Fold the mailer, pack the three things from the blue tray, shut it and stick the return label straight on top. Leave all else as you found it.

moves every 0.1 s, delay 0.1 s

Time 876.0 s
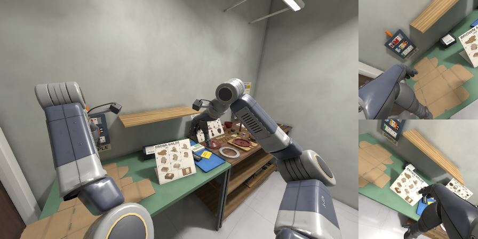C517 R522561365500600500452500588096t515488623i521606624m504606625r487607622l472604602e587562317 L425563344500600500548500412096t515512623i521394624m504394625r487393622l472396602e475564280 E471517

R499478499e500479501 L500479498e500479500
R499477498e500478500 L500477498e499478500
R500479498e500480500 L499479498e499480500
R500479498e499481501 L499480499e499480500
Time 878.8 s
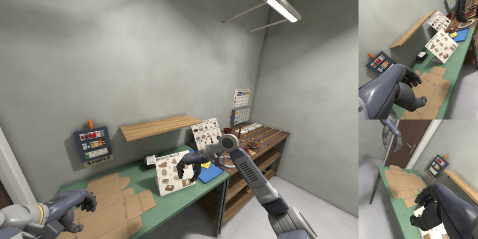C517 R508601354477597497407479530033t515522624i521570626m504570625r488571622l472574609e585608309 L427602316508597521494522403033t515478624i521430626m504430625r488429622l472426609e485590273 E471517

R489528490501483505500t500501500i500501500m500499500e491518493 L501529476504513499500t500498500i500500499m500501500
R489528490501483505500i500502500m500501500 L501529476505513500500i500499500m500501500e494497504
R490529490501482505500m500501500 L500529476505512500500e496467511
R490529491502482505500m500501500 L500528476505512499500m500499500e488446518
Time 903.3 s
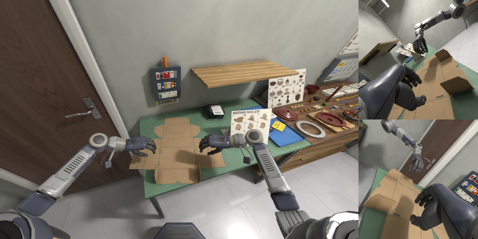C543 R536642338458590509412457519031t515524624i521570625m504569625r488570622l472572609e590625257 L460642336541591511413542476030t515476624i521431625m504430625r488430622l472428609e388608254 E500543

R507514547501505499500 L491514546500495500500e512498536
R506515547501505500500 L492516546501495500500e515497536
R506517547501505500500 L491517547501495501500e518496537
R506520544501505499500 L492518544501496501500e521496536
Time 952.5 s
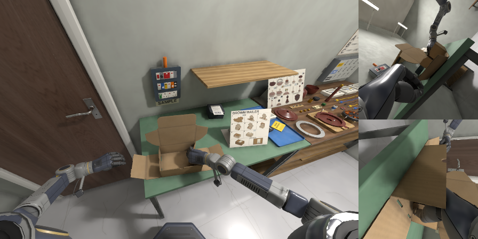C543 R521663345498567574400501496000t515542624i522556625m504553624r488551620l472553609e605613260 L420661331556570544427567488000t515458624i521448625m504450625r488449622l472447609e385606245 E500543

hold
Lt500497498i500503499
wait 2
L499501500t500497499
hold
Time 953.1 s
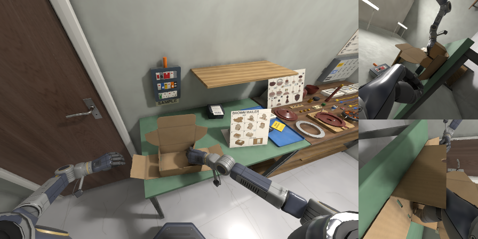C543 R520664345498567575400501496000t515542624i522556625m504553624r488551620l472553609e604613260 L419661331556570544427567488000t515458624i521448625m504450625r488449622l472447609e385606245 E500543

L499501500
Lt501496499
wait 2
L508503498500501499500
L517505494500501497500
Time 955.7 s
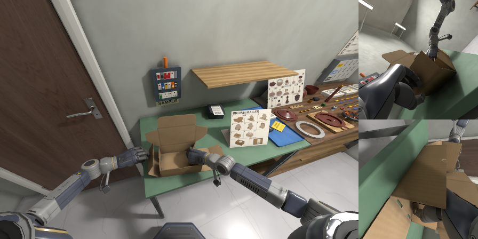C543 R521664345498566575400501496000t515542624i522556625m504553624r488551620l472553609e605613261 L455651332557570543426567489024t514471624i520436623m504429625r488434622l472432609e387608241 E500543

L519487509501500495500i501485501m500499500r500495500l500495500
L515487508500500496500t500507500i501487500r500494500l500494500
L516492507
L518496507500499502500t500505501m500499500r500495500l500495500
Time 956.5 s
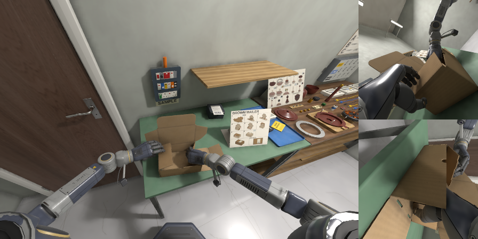C543 R520663345498567575400501496000t515542624i522557626m504553624r488551620l472553609e604614260 L472647338549573548421561488047t515482624i521415625m504424625r488424622l472422609e388610247 E500543

L507506501501498516500e489480518
L507505500500499513500i500505500e495489514
L506505500500499511500t500497500i500501500m500501500r500503500l500503500e504505504
L504506500502498512500t501493499i500502500m500502499e509514498
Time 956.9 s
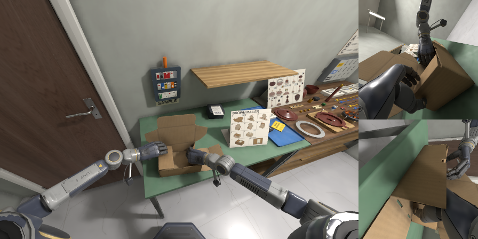C543 R520663345498567575400501496000t515542624i522557626m504553624r488551620l472553609e604614260 L474649338531581550410542488045t515482624i521420625m504424625r488424622l472422609e385603254 E500543

L502506500503498514500e511517496
L501507500503498514500t501494499i500503500m500502499r500502500l500502500e513518496
L502508500503498514500i500503500m500502500e516520495
L501509500504499514500t501496500e517520495
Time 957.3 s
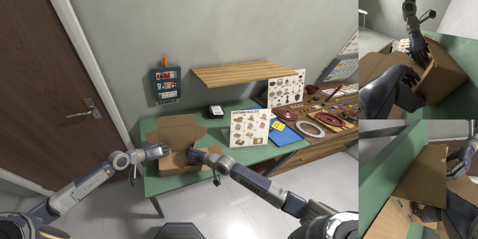C543 R520663345498567575400501496000t515542624i522557626m504553624r488551620l472553609e604614260 L475651338514583554404525486039t515478623i521422625m504427624r488427622l472425609e389610253 E500543

L501509500505499514500t501496500i500502500r500501500l500501500e517519495
L501510500505499514500t501494500i500503500m500502500r500501500l500501500e518519495
L501510499505499513500t501493499i500504500m500502500r500502500l500502500e519518494
L499510499505500510500t501492499i500504500m500503500r500502500e516515490
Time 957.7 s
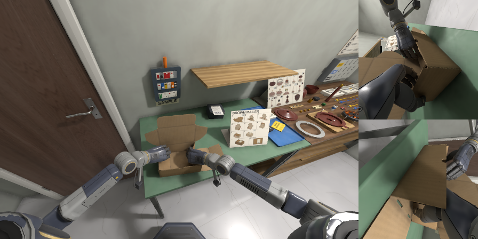C543 R520663345498567575400501496000t515542624i522557626m504553624r488551620l472553609e604614260 L475654338496580561401506486035t515476624i520424625m504429624r488428622l472426609e397618251 E500543

L499509499505500507500t501490498i501505500m500503500r500502500l500502500e514512487
L499510499506500505500t502490498i501505500m500503500r500502500l500502500e512511486
L499509499505501504500t502489498i500505500m500503500r500503500l500503500e511509486
L498507500503501501500t503488497i500505499m500504499l500503500e507506489
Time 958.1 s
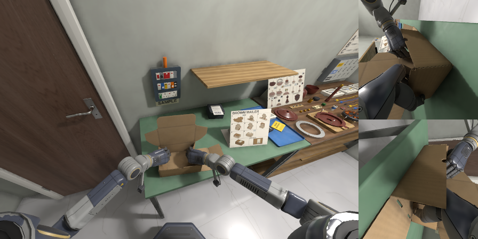C543 R520663345498567575400501496000t515542624i522557626m504553624r488551620l472553609e604614260 L474657338488573567401498485027t514472623i521429625m504432624r488431622l472429609e403624246 E500543

L497505501501500498500t503487497i500505499r500503500l500503500e502502492
L497504501500500498500t503487497i500507499m500504500e502502494
L497503501t503487497i500508499m500504500e504502495
L496502501t503486496i500509498m500505499r500501500l500501500e505503495
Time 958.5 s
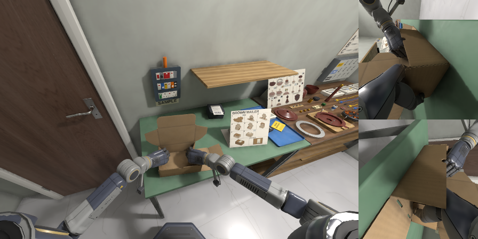C543 R520663345498567575400501496000t515542624i522557626m504553624r488551620l472553609e604614260 L473658338490571569401500485022t514468623i521429625m504434625r488434622l472432609e404626242 E500543

L496501501t503485496i499511498m501506498r500502500l500502500e505503495
L496500501t503484495i499512497m501507497l500503500e505504496
L497499501m501508497r500502500e506504496
L497498501t503484495i500513497m500509497r500502500e507504496
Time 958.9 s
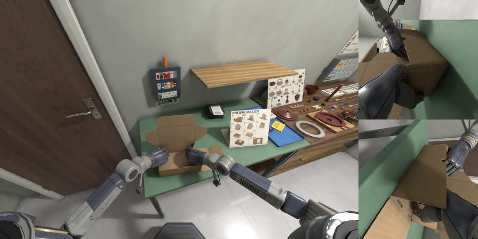C543 R520663345498567575400501496000t515542624i522557626m504553624r488551620l472553609e603614260 L472657338490572569401500486019t515466623i521430625m504434625r488436622l472434609e406627240 E500543

Lt503483494i500514496m500510497e508504495
L498498500t502482494l500501500
L498497500t502481493i499515496m500510497r500501500e507504496
Lt502479492i499515496m500511496l500501500e506504497
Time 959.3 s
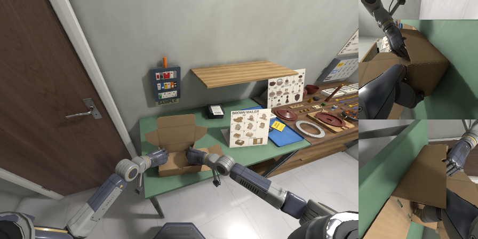C543 R520664345498567575400501496000t515542624i522557626m504553624r488551620l472553609e603614259 L472657338490572569401499486017t516465623i521431625m504435625r488437622l472435609e409629238 E500543

Lt502478491i499516495m500512495r500501500l500501500
hold
hold
L499498500
L499497500
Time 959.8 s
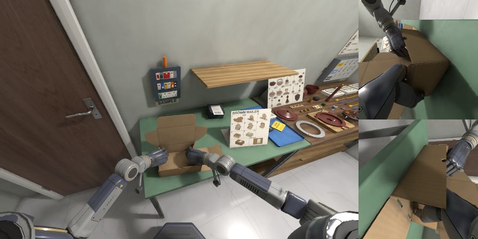C543 R520663345498567575400501496000t515542624i522557626m504553624r488551620l472553609e604614259 L472657338490572569401499486016t517465623i521432625m504436625r488438622l472436609e411629237 E500543

Lt500478491r500501500l500501500
hold
hold
L499497500
L499496500
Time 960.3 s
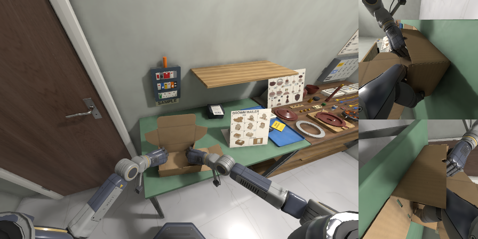C543 R520663345498567575400501496000t515542624i522557626m504553624r488551620l472553609e604614260 L472656338490572569401499486015t517465623i521433625m504436625r488439622l472437609e411629237 E500543

hold
hold
hold
L499496500
L499495500t499478491m501512495
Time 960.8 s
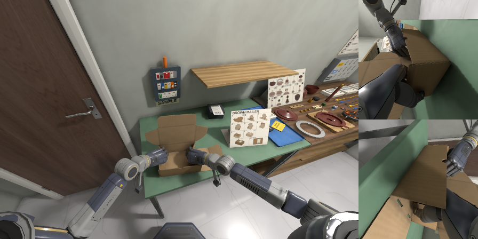C543 R520663345497566575400500496000t515542624i522557626m504553624r488551620l472553609e604613260 L472655338490572569401499486015t517465623i521433625m504436625r488439622l472437609e411629237 E500543

hold
L499498499
hold
hold
L499502499
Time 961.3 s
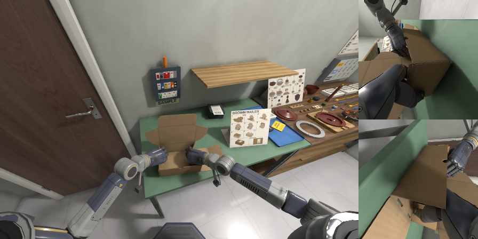C543 R520663345497566575400500496000t515542624i522557626m504553624r488551620l472553609e604613260 L472655338490572569401499486015t517465623i521433624m505436625r488439622l472437609e411630238 E500543

L499506499t498478491m500513495r500501500
L499507499t497481493i500513497m500512495
L500506500t496486495i500509498m500510496
L500505500
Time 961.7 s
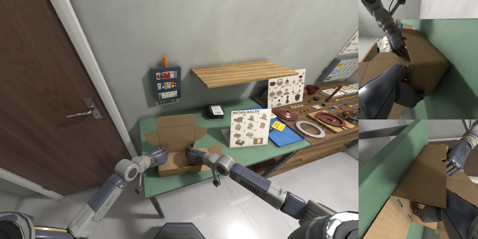C543 R520663345498567575400501496000t515542624i522557626m504553624r488551620l472553609e604614259 L472657338490572569401500486014t516465623i521434624m504437625r488440622l472437609e411629237 E500543

L500507500t498484494
L500509500t499481493i500510497m501510496
L500510500t500479492i500511497
L500511500t501478491m501510495
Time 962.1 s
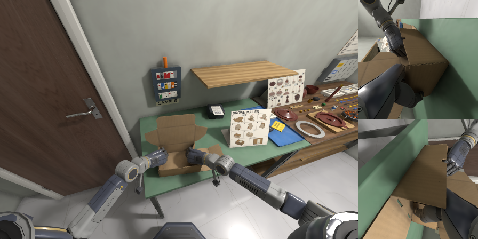C543 R520663345498567575400501497000t515543624i522557626m504553624r488551620l472553609e603615259 L472658338490571570401500485011t513464623i521437624m504439624r488440622l472437609e412629237 E500543

L501511500t503478491i499510497m500510495r500501500l500501500
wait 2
L502509501
Lt506479492i500507498
hold
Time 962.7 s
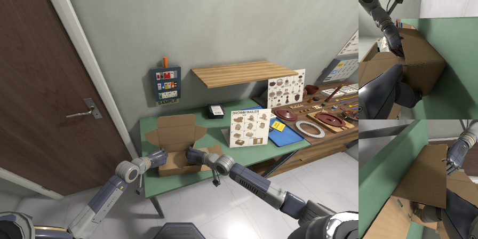C543 R520663345498567575400501497000t515543624i522557626m504553624r488551620l472553609e603615260 L472659338489571570401500485008t511463622i520440624m504441623r488440622l472438609e412629236 E500543

hold
L502511501
L502514501t507479492
L502515500t506476490i500508497m501505499
L502515500e497499502
hold
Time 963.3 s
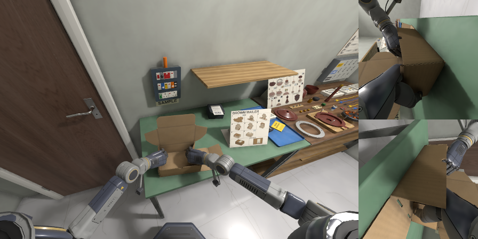C543 R520663345498567575400501497000t515543624i522557626m504553624r488551620l472553609e603615260 L472660339489570570401500485007t511463622i520441623m504442623r488441622l472438609e412629236 E500543

hold
hold
L503510501498501503500t508482493i501503499m500504499
L503509501498501506500t507486495i501501500m500503499e514507501
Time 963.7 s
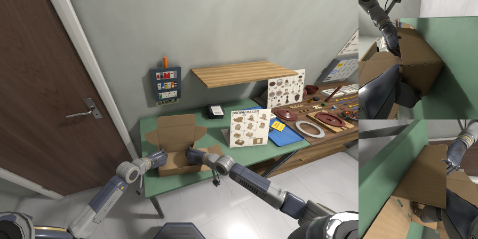C543 R520663345498567575400501497000t515543624i522557626m504553624r488551620l472553609e603615260 L471660339489571570401500484006t509462622i520441623m504441624r488441622l472438609e411629237 E500543

L504510501498501507500t507488497i501500501m500502500e519509499
L504513500498501507500t506490497i500499500m500501500e518508500
L503513500498501505500t505491498
L502513500t505492498i500498500
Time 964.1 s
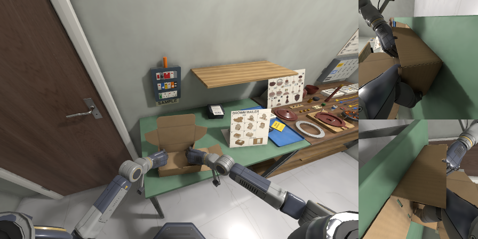C543 R520663345498567575400501497000t515543624i522557626m504553624r488551620l472553609e603615260 L472661338483571569402491485009t511464623i521440624m504441624r488441622l472438609e417632236 E500543

Lt505493498m499500500
Lt504493498
hold
Lt504492498m501501500
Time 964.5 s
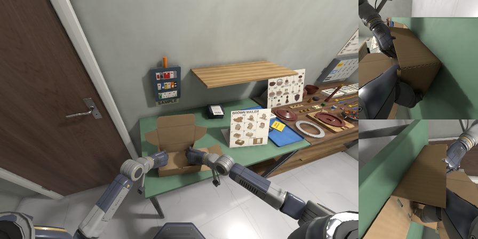C543 R520663345499567575400501497000t515543624i522557626m504553624r488551620l472553609e603615259 L472662338482572567402490485011t512465623i521438624m504441624r488441622l472438609e419633237 E500543

Lt504491497m501501500
Lt504489497i500501500m501502500r500501500l500501500
L500509501t504487496i500503499
L499504501t504484495i500504499m500503499
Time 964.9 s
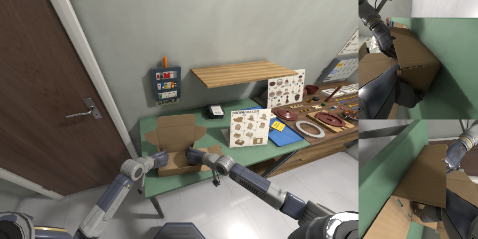C543 R520663345499567575400501497000t515543624i522557626m504553624r488551620l472553609e603615259 L472662338482573566402490485011t512465623i521438624m504441625r488441622l472439609e419633237 E500543

L498499500502502501500t504484495
L499499500t504484495i500503500m500504499l500501500
Li500504499m500504498r500501500
L500503500t502485495m500505498l500502500
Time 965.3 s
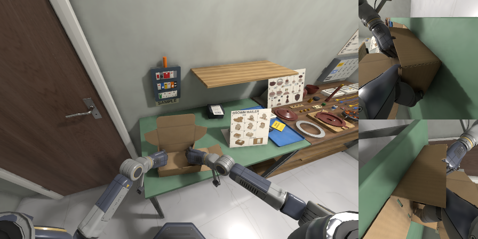C543 R520663345498567575400501497000t515543624i522557626m504553624r488551620l472553609e603615259 L471661338481572566402488485007t514463623i521440624m504442625r488442622l472439609e419633236 E500543

L500506500i500504499m500505498r500502500
L500509500t501485494
L500511500
L499513500t502484494
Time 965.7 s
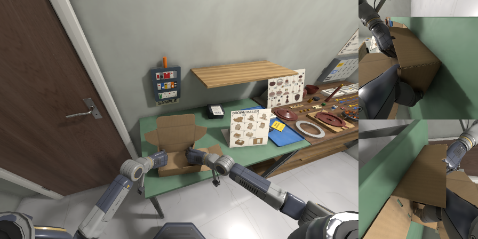C543 R520663345499567575400501497000t515543624i522557626m504553624r488551620l472553609e603615259 L471662338481572567402489484005t513463623i521442623m504443624r488444622l472441609e419633236 E500543

L499515500t504484494m500503499
L499515501
hold
hold
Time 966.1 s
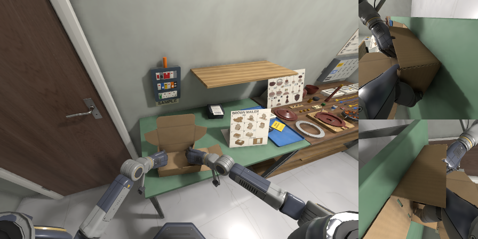C543 R520663345499567575400501497000t515543624i522557626m504553624r488551620l472553609e603615259 L471662338481573566402489484005t512463623i521443623m504444624r488444622l472441609e420633237 E500543

hold
hold
hold
hold
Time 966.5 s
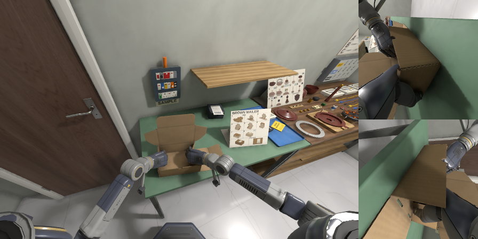C543 R520663345499567575400501497000t515543624i522557626m504553624r488551620l472553609e603615259 L471663338481573565402489484005t511463623i521443623m504444624r488444622l472441609e420634237 E500543

hold
hold
hold
hold
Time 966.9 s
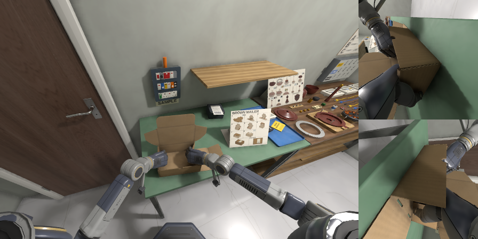C543 R520663345499567575400501497000t515543624i522557626m504553624r488551620l472553609e603615259 L471663338481573565402489484005t511463623i521443623m504444624r488444622l472441609e420634237 E500543

hold
hold
hold
hold
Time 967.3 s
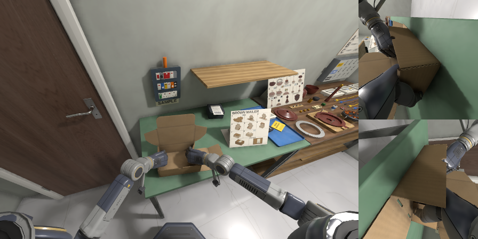C543 R520663345499567575400501497000t515543624i522557626m504553624r488551620l472553609e603615259 L471663338481573565402489484005t511463623i521442623m504443624r488444622l472441609e420634237 E500543

hold
Rt503526488i498484494m500494497
Rt501513495i499492497m500497498 L499511501
R503513500504500499500t500499500i500501500m501500500r500501500 L499509501
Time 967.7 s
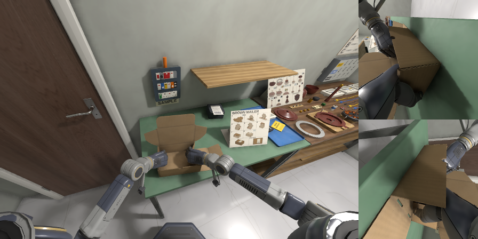C543 R520663345499567575400501497000t515543624i522557626m504553624r488551620l472553609e603615259 L471663338481573565402489484005t511463623i521442623m504443624r488444622l472441609e420634237 E500543

R505505497502495500500t500498500i500502500m500502500r500502500l500502500
R508495493501490501500t500498500i500503500m500503500r500503500l500503500e529447531
R513488495500492501500t500498500i500504500m500504500r500504500l500505500e526447525 Lr500502499
R516485498498497500500t500491500i500508500m500509501r500508500l500510500
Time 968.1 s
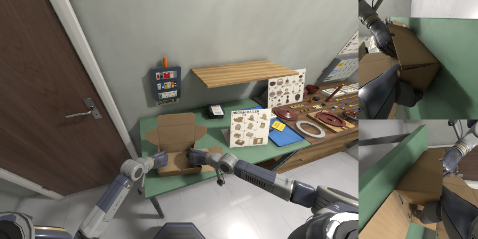C543 R522661342491568573401501487004t515539624i522560626m504556625r488553620l473555609e609603266 L471662337481573566402489485005t512463623i521442623m504443624r488443622l472441609e420633236 E500543

R513487495494500499500t500483500i500513500m500515501r500513501l499515501
R509490490490500498500i499509500l500515500 Lr500502499
R506494486487500498500r500511501l500510500
R502496485487500498500l500505500
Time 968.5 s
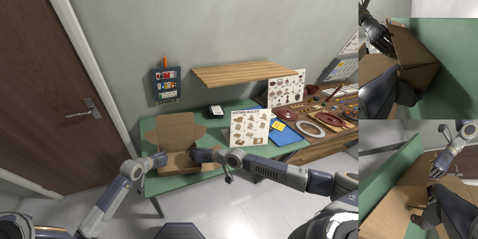C543 R527657339492576564401501486032t515524624i522571626m504570625r488566621l472571609e615589271 L471662337482573566402489485005t512463623i521442623m504443624r487444621l472441609e419633236 E500543

R495498489490500499500l500502500e498489511
R488500494493500499500r500502500e494494515
R485500497495500499500e492498515
R486498498496500499500
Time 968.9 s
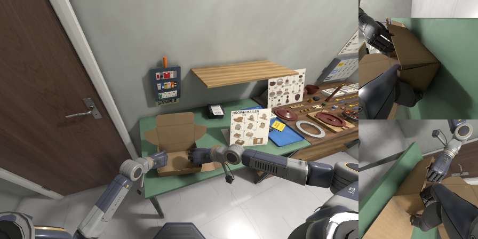C543 R524656334493585553401501486034t515522624i521571626m504571626r488571621l473574609e615584275 L471662337482573566402489485005t512463623i521442623m504443624r487444621l472441609e419633236 E500543

R493490500495500499500
R501481503494500499500
R508472506493500499500
R513469507493500500500t500503500i500495500m500496500r500497500l500496500
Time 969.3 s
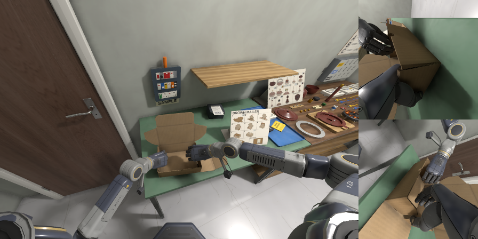C543 R522652334494588547401501486034t515522624i521571626m504571626r488572621l473574609e613581279 L471663337482573566402489486005t512463623i521442623m504443624r487444621l472441609e419633236 E500543

R525476510495502506500t500505500i500494500m500494500r500495500l500495500
R537486514497504513500i500494500l500495500e514526460
R544493515498505517500t500504500i500494500m500494500r500495500l500495500e510535455
R545497513499505517500t500504500i500494500m500494500r500495500l500495500e502537460
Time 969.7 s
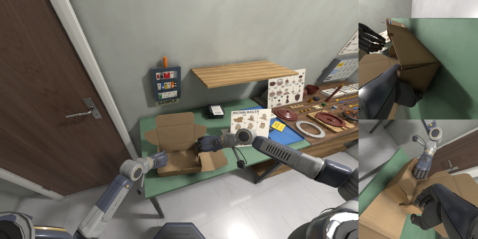C543 R535641339485590540401487490024t515526624i521565626m504566626r488567621l473569609e618583270 L471663337482573566402489486005t512463623i521442623m504443624r487444621l472441609e419633236 E500543

R545501511499505517500i500494500m500494500r500495500l500495500e497534467
R545503510499505517500t500504500i500493499m500494499r500495500l500495500e493529476
R545504510498505516500t500504500i500493499m500494499r500495500l500495500e492523484
R544506509498505516500t500504500i500494500m500495500r500495500l500495500e491518493
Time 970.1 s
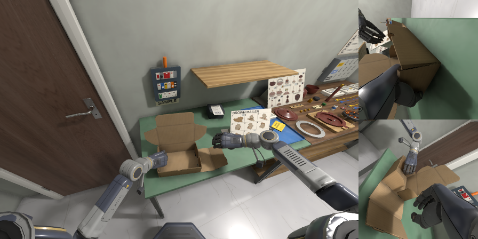C543 R552641343466585540407465497014t515530624i521559626m504559625r488562622l473563609e617597255 L471662337482573566402489486005t512463623i521442624m504443624r487444621l472441609e419633236 E500543

R540510508498505517500t500504500i500496500m500496500r500495500l500495500e490516499
R535516507499505517500t500504500i500496500m500496500r500495500l500495500e488517506
R523530506499505515500t500504500m500496500r500495500l500495500
R510544504498505514500t500505500r500495500l500496500
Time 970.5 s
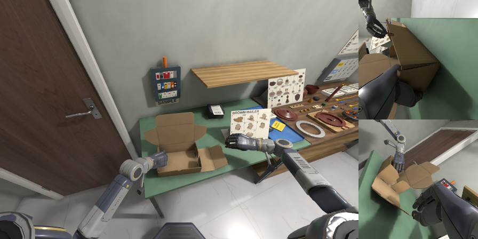C543 R571646347447573543421439505002t515535624i521552625m504553625r488555622l472556609e612605254 L471662337482573566402489485005t512463623i521442623m504443624r487444621l472441609e419633236 E500543

R500546501498503510500t500505500
R496539499499502504500t500505500e478517515
R497523499500501501500e485511509
Rt500507497i499496498m500498499
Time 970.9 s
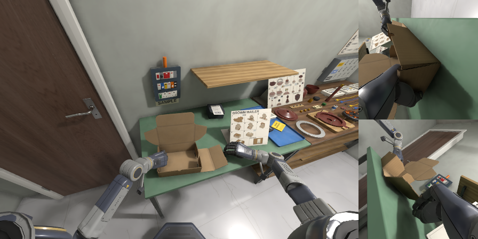C543 R571664347439566544430429510000t515540625i521551626m504551625r488551622l473553609e602614261 L471662337482573566402489486005t512463623i521442623m504443624r487444621l472441609e419633236 E500543

R500501500t501510496i499493498m500497499
Rt501510496
R498499500t501503499i500497499m500499500
R494493495499501500500
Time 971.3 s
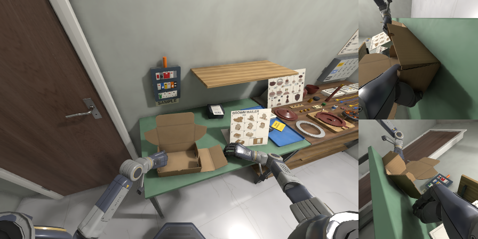C543 R571664348439566544430429509000t515542624i521551626m504549625r488551622l473553609e601615262 L471662337482573566402489486005t512463623i521442623m504443624r487444621l472441609e419633236 E500543

R489487490499502500500
R486482491500502500500t501504499
R483482495
R480493497
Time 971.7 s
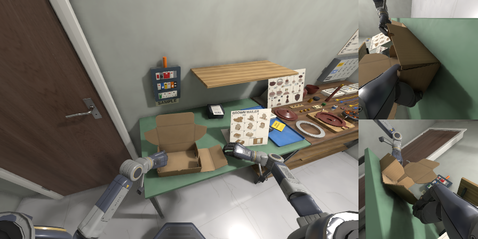C543 R566659345440567545430430511000t514539624i521549625m504549625r488551622l473553609e601618254 L471662337482573566402489486005t512463623i521442623m504443624r487444621l472441609e419633236 E500543

R477506498t501504499i500501500m500501500e495506495
R476514498500498499500t501503499i500505501m500502500r500501500l500501500e494505502
R478517498500496498500t500501499m500504500r500503500l500502500e494503507
R483513498500495497500t500496499i501508501m500507500r500507500l500506500
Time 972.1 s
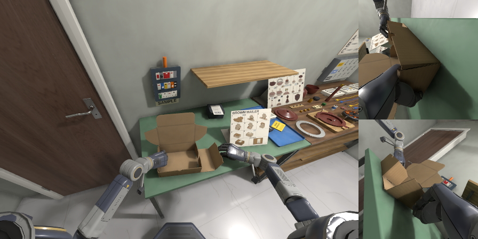C543 R557661344440567544429430510000t514539624i521549625m504550625r488551622l473554609e599620251 L471662337482573566402489485005t512463623i521442623m504443624r487444621l472441609e419633236 E500543

R488505499500495498500t500496500i501509501m500508501l500506500
R493500500i501508500m500507501
R497500500500499499500i500505500m500505501
R499500500i500504499m500504500 L499509501
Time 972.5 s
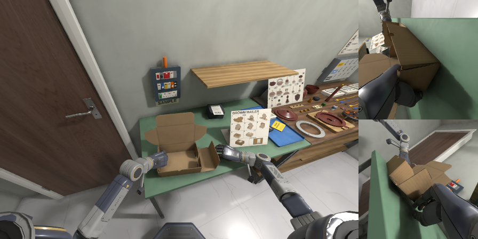C543 R553664343439568540427431506004t514536624i521555627m504556625r488558622l473560609e598620254 L471663337482573566402489486005t512463623i521442623m504443624r487444621l472441609e419633236 E500543

Rt501500501i499502500
R498499500t501497501i500503500m500506501r500503500l500503500
R495493500500498499500t501496501
R491487499500495498500t501495500i500503499m500506501r500503500l500503500
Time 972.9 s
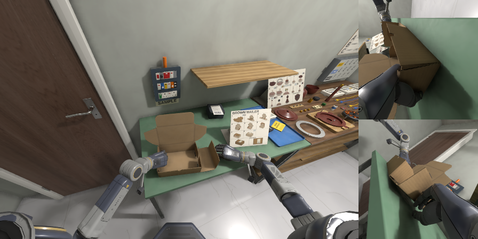C543 R553663343439569540427432506008t515535625i521558626m504559625r488559622l473561609e599620254 L471662337482573566402489486005t512463623i521442623m504443624r487444621l472441609e419633236 E500543

R486483499500494498500t500496500i500505500m500508501r500503500l500503500
R482483498500494499500t500498500
R479484498500494499500t500496500i500510500m501510501r500505500l500505500
R477485498500494500500t500497500i500509500r500503500l500503500e503495506
